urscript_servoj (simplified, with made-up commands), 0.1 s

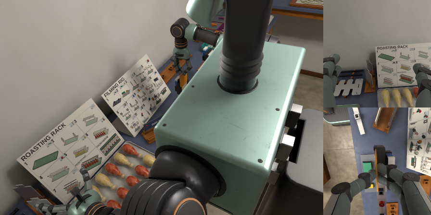R joints 10 57 93 58 -102 6, 442 -516 304, -1 1 -100, 100 -5 -1, 0, tips 0 -8 145, 12 6 146, -12 6 146. L joints -36 10 139 0 -23 92, 452 237 383, 98 -7 -18, -10 -99 -11, 126, tips 0 75 145, 12 -74 147, -12 -74 147. Torso joints 930. Base. Camera -22 327 1000, 43 -58 -69, -85 -51 -11
right: servoj([0.1749, 0.9910, 1.6208, 1.0126, -1.7822, 0.0961])
right: rq_move(255)
right: set_thumb([0.000, -0.008, 0.145])
right: set_index([0.012, 0.006, 0.146])
right: set_middle([-0.012, 0.006, 0.146])
left: servoj([-0.6255, 0.1741, 2.4259, -0.0032, -0.4062, 1.6038])
left: rq_move(0)
left: set_thumb([0.000, 0.075, 0.145])
left: set_index([0.012, -0.074, 0.147])
left: set_middle([-0.012, -0.074, 0.147])
set_torso([0.930])
set_base([0.000, 0.000, 0.0000])

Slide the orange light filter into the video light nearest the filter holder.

right: servoj([0.1717, 0.9585, 1.6017, 0.9748, -1.7761, 0.0787])
right: set_thumb([0.000, 0.007, 0.137])
right: set_index([0.012, -0.005, 0.140])
right: set_middle([-0.012, -0.006, 0.140])
left: servoj([-0.6255, 0.1748, 2.4259, -0.0037, -0.4063, 1.6050])
